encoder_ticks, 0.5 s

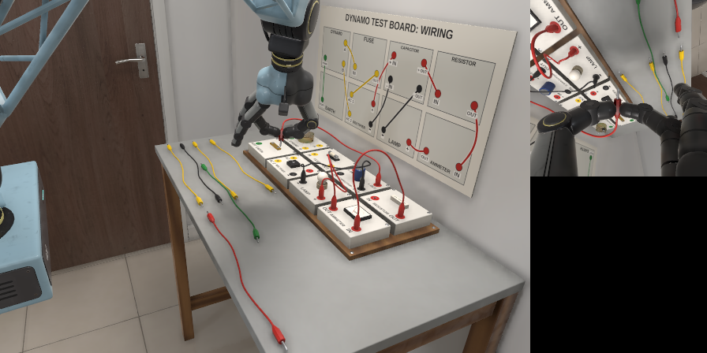R joints 58 47 81 114 138 -50 74, 664 75 177, 12 31 -94, -83 55 7, 4, tips 0 -16 158, 30 95 176, 0 11 161, -30 94 176. Torso joints 479. Camera 241 -652 503, 42 79 -46, 89 -47 0
2703,2588,2965,3344,3615,1479,2887,4,0,-16,158,30,95,176,0,11,161,-30,94,176,479

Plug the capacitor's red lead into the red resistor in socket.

2654,2754,3031,3229,3602,1253,2468,0,0,-5,152,30,94,177,0,-4,152,-30,94,176,479
